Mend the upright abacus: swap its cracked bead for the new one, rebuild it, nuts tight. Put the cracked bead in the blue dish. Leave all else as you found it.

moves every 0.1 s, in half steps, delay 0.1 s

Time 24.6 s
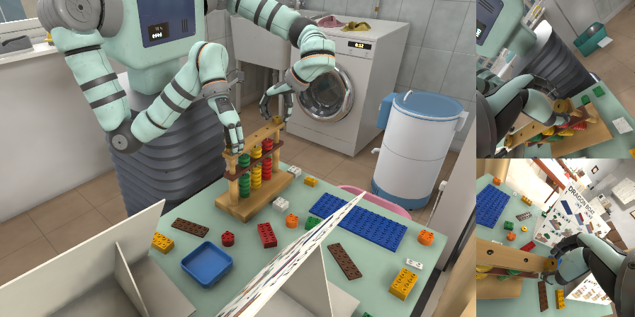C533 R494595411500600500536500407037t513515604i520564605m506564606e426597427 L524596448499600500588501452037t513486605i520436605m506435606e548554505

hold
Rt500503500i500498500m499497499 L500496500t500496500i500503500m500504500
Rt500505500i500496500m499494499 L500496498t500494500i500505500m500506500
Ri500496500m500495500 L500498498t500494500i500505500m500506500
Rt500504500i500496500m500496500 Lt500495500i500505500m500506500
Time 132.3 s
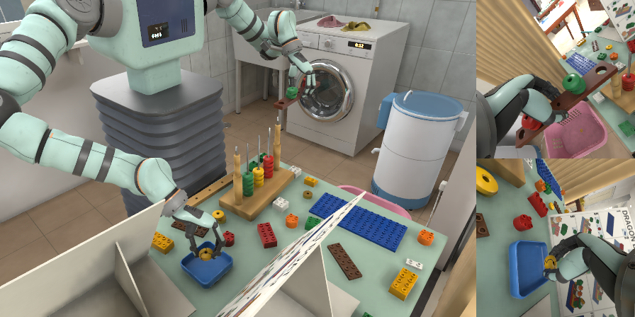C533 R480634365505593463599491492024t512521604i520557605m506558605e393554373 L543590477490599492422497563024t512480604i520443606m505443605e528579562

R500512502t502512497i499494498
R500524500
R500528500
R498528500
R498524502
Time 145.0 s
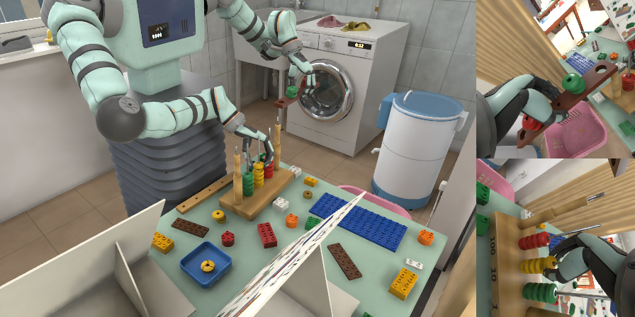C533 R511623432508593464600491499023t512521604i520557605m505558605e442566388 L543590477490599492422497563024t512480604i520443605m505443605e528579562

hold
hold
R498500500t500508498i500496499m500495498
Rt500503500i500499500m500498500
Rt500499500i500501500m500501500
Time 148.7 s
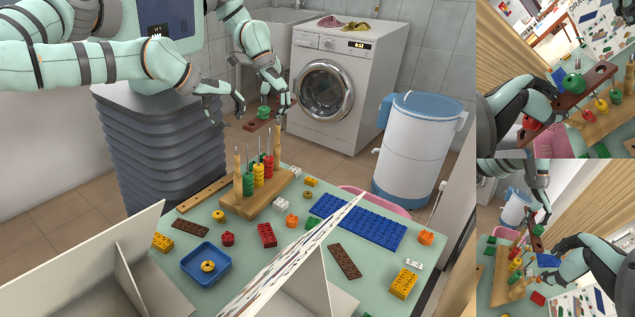C533 R491578413518597514596479519040t513513604i520565605m505566605e398531367 L518590441489599491420497560024t512480604i520443605m505443605e523587517

L463496453498498500500
L467498458e497486455
L479504473e517478476
L493512491e523484497
L498508502e516490504
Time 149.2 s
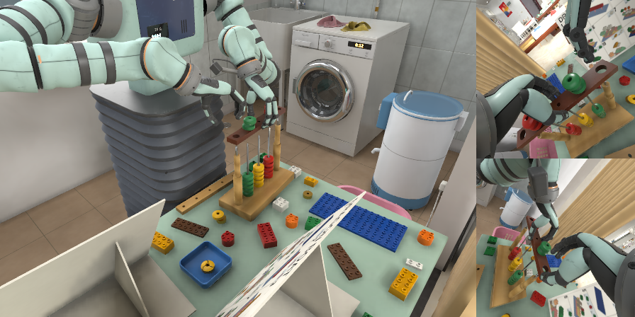C533 R491578413518597514596479519040t513513604i520565605m505566605e398531367 L511591430490599491420497560024t512480604i520443605m505443605e522585508

L500500504
hold
hold
hold
hold
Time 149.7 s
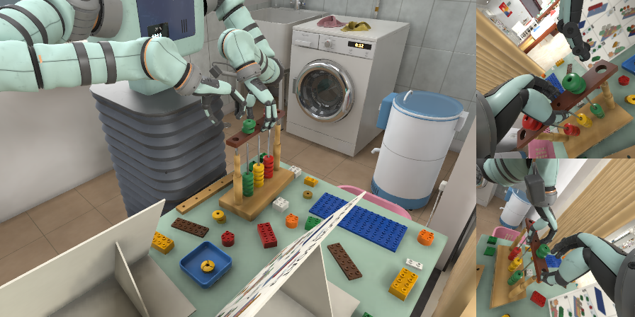C533 R491578413518597514596479519040t513513604i520565605m505566605e398531367 L510592430489599490420497560024t512480604i520443605m505443605e524584508

R502498504 L502498504
L501496506
R502496504
hold
R500498504 L500498502
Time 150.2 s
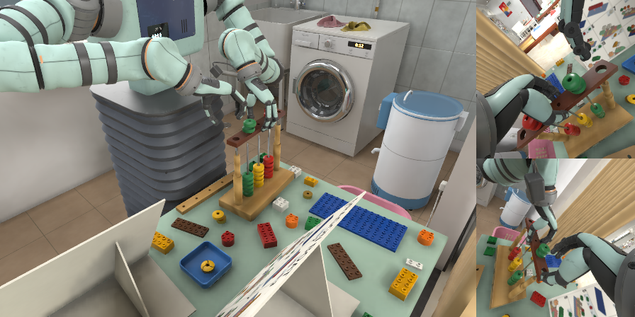C533 R492578414518597514596479519040t513513604i520565605m505566605e398531367 L511592430489599490420497560024t512480604i520443605m505443605e524584509

hold
R503502508t500494500i500506500m500506500
R510508519t500489500i500511500m500511500
R515514528t500484500i500516500m500516500
R519516528t500483499i500514500m500517500
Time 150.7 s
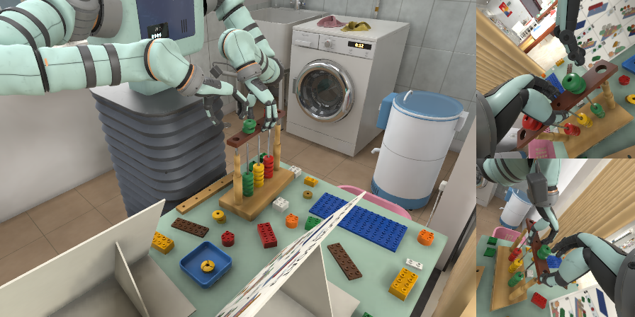C533 R493579415518597514596479519050t513509604i520571606m505571605e400533367 L511593430489599491420497560024t512480604i520443605m505443605e524584509

R519514523
R518508514i500506499
R511504507t500497500
R503500504
hold
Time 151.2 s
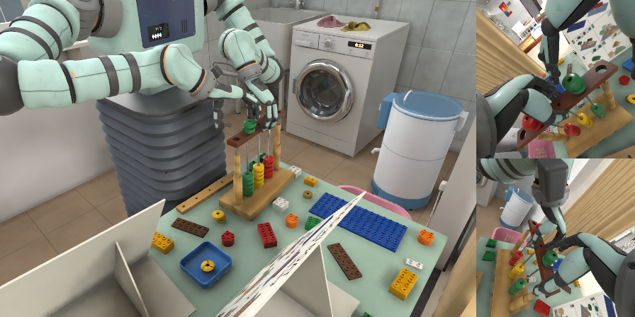C533 R498583420518597514596479519081t513492604i520587605m505588605e407539367 L511593430489599491420497560024t512480604i520443605m505443605e524584509

hold
hold
hold
R506498501
R512502499
R508508501
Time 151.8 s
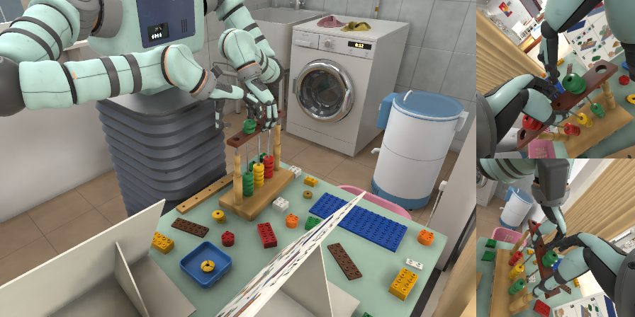C533 R499584420518597514596479519081t513491604i520587605m505588605e408540367 L511593430489599490420497560024t512480604i520443605m505443605e524584509

R504512502
R500514502
R498512502
R498506502
hold
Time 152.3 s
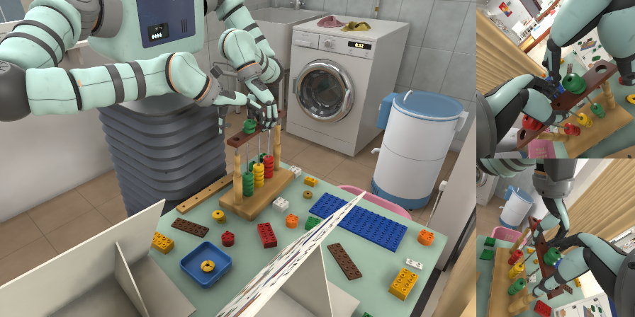C533 R499587419518597514596479519081t513491604i520587605m505588605e408542368 L511593430489599490420497560024t512480604i520443605m505443605e524584509

R498498504500502500500
R494498501
R492496501
R494496501
R496496502
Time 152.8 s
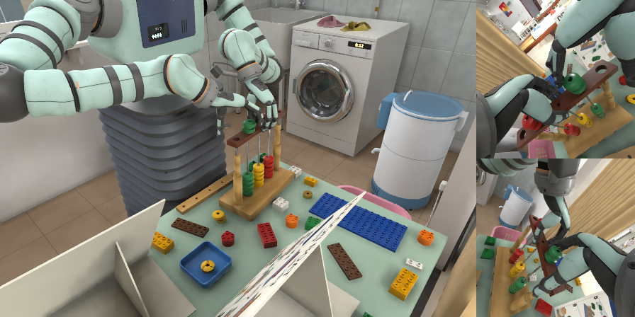C533 R498588419518597514596479518081t513491604i520587605m505588605e407543368 L511593430489599490420497560024t512480604i520443605m505443605e524584509

R496496502
hold
R498498502
hold
hold
R502494502
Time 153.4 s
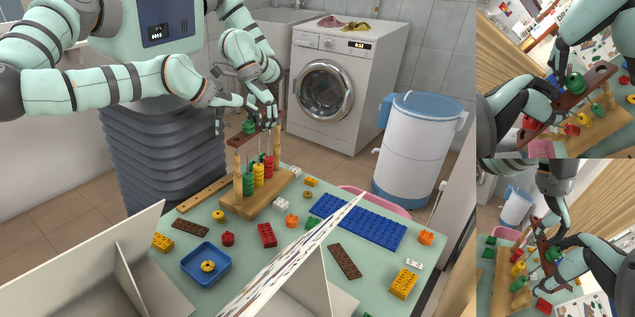C533 R497588419518597514596479518081t513491604i520588605m505588605e406542368 L511593430489599491420497560024t512480604i520443605m505443605e524584509

R504490502
R502480504
R500472504
R490472501
R480474498
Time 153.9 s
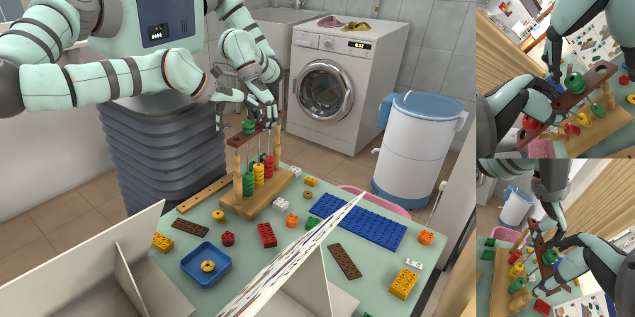C533 R498584419518597514596479518081t513491604i520588605m505588605e406540367 L511593430489599491420497560024t512480604i520443605m505443605e524584509

R481482494504504500500
R487492494508512501500
R493500491512520503500
R497504490516526504500
R499506490516528504500
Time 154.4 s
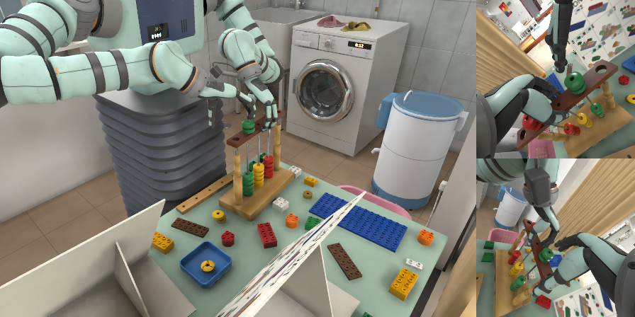C533 R494581417519597518598480509081t513491604i520588605m505588605e401537367 L511593430489599490420497560024t512480604i520443605m505443605e524584509

R499508488516530504500
R499508488518530504500
R497506488518528504500
R497506488518528504500 L500498502502500498500
R499508488516530504500 L500500502
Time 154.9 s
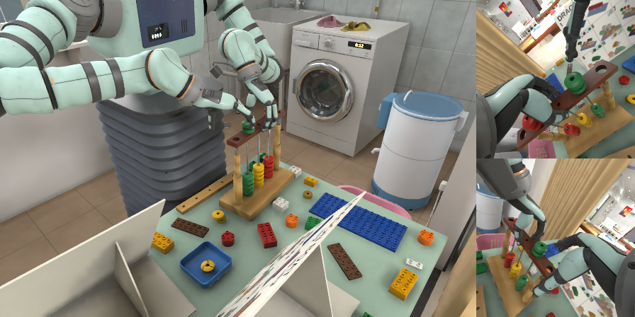C533 R494584413521593529596485478081t513491604i520588605m505588605e398542369 L511593430489599490420497560024t512480604i520443605m505443605e524584509

R499508488516530504500 L500502504t503476492i498513496m500511495
R497508488518530504500 L500504504502500498500
R497508490516528504500 L500502502
R499506490514526504500 L500500502
R499504492512522503500
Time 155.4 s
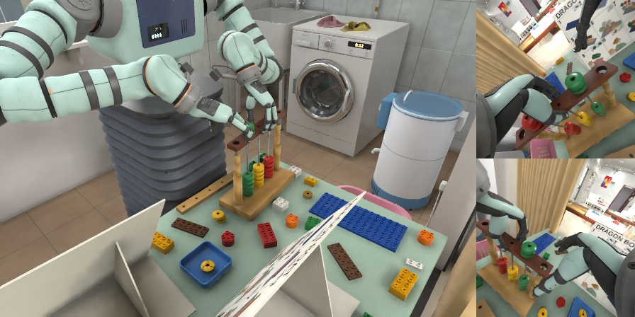C533 R494587409528588538585496448081t513491604i520588605m505588605e395548370 L511594430491599493420497560024t512480604i520443605m506443605e524584508

R498502496508516501500
R500500500504508500500
hold
hold
R501504506t500502500i500496500m500497500 L500500504
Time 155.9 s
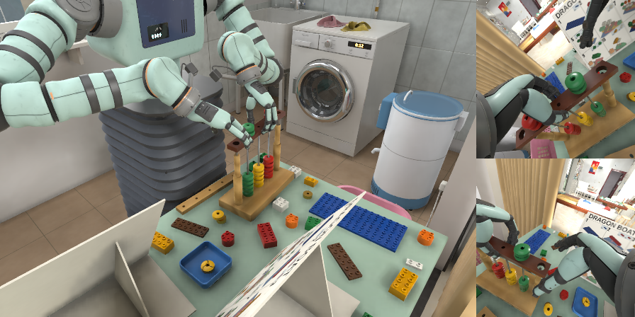C533 R494587408530586540580500439081t513491604i520588605m505588605e395549371 L511594430491599493420497560024t512480604i520443605m506443605e524584508

R501512508t500508501i500490501m500491500 L500502504
R501516508t500513500i500487500m500488500e506510503 L500502504498502502500
R503516508t500513500i500488500m500488500 L500504504
R503514508t500511500i500489500m500488500 L500504504
R503514506t500506500i500495500m500495500 L500504502
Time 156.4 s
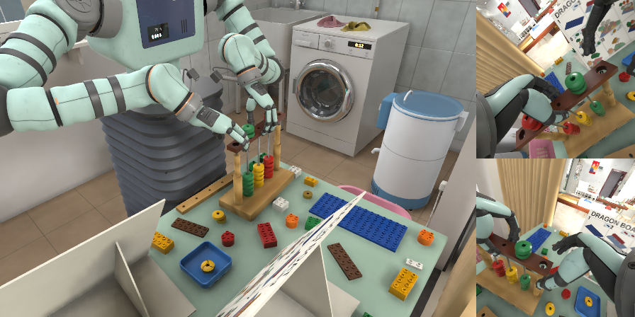C533 R494591409530586540580500440059t513503604i520574605m505576605e396552372 L511596431490599492420497560024t512480604i520443605m506443605e524584510

R503516506500502500500t500506500i500496500m500495500 L500506502
R501514508t500503500i500499500m500499500 L500506502
R503512508t500507500i500497500m500497500 L500504502
R505510509t499500500i500499500m500499500 L500504504
R503510508t500504500i500497500m500497500
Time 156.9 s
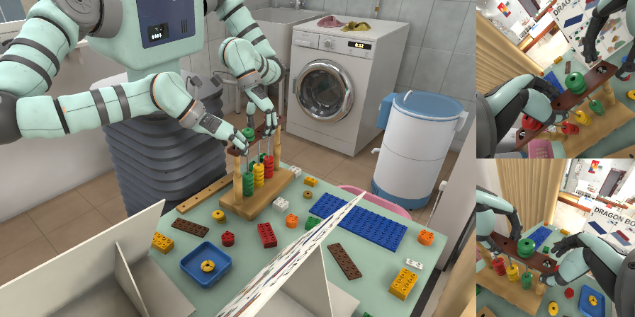C533 R495596410531586540579500439044t513512604i520567605m505569605e397556373 L511598431490599492420497560024t512480604i520443605m506443605e525584511

R503510508t500499500i499500500m500499500
Ri500501500m500499500
Ri500501500
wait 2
R500498502t500505500i500495500m500495500 L498496502
R498500502 L498496500
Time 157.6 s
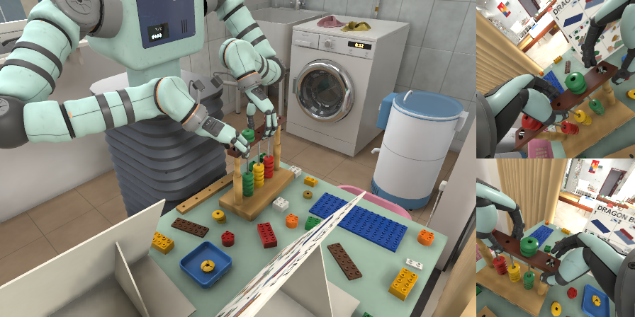C533 R496598411531586540579500439042t512512605i520567605m505567605e398558374 L511599431490599492420497560024t512480604i520443605m506443605e525585511

Rt500505500i500495500m500495500
Rt500504500i500495500m500495500
Rt500504500i500495500m500495500 Lt504475492
Rt500504500i500495500m500495500
Rt500501500i500499500m500499500
